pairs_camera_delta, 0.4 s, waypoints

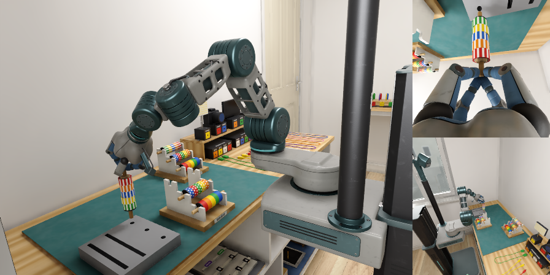R -247 78 843, -46 53 71, -87 -45 -22, 3, tips 0 -15 157, 17 0 157, 0 7 153, -10 0 153. Base. Camera 1294, -7 -96 -26

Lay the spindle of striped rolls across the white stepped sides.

position x=+27 y=-17 z=+25 rotation rx=-14.3 ry=+6.2 rz=+4.9 grip=-3 thumb thumb_x=+0 thumb_y=+29 thumb_z=-19 index index_x=-41 index_y=+0 index_z=-32 middle middle_x=+0 middle_y=-31 middle_z=-26 ring ring_x=+31 ring_y=+0 ring_z=-25 | base forward=+0 left=+0 turn_left=+0.0
